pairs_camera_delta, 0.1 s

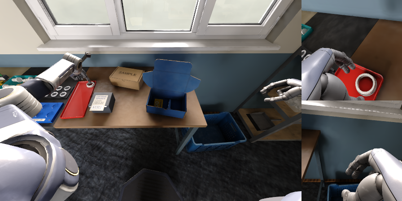R 518 -22 484, -44 37 82, 34 -77 53, 29, tips 14 25 124, 24 69 126, 6 69 125, -10 40 66, -22 39 59. L -464 -153 776, 11 49 86, 85 41 -34, 57, tips 14 -11 125, 23 -82 126, 6 -83 126, -10 -40 66, -21 -39 59. Base. Head 10 50. Camera 574, 0 -64 -77

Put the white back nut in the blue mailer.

R: position x=+0 y=+0 z=-1 grip=-1 thumb thumb_x=+0 thumb_y=+0 thumb_z=+0 index index_x=+0 index_y=+0 index_z=+0 middle middle_x=+0 middle_y=+0 middle_z=+0 ring ring_x=+0 ring_y=+0 ring_z=+0 little little_x=+0 little_y=+0 little_z=+0 | L: position x=-4 y=+0 z=+4 rotation rx=+0.2 ry=-0.9 rz=-0.7 grip=-1 thumb thumb_x=+0 thumb_y=+0 thumb_z=+0 index index_x=+0 index_y=+0 index_z=+0 ring ring_x=+0 ring_y=+0 ring_z=+0 little little_x=+0 little_y=+0 little_z=+0 | base forward=+0 left=+0 turn_left=+0.0 | head pan=-0.1 tilt=+0.0
